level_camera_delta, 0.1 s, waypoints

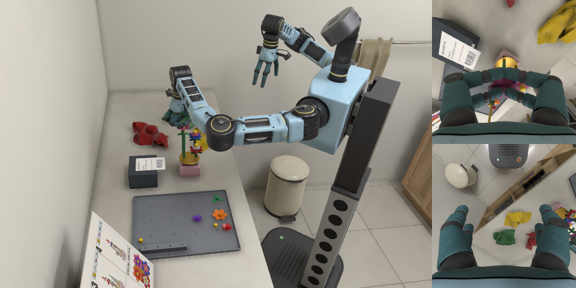R 243 666 1387, 0 100 0, -53 0 -85, 112, tips 19 -66 131, 19 66 131, -19 66 131, -19 -66 131. L -96 812 1213, 0 100 0, 78 0 63, 0, tips 19 6 108, 19 -6 108, -19 -9 108, -19 9 109. Base. Camera 1855, 3 59 81, 100 -6 0

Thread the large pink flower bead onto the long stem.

R500500500500500500500 L501507500499501500501t500498499i500504497m500505497r500494496 B500500500
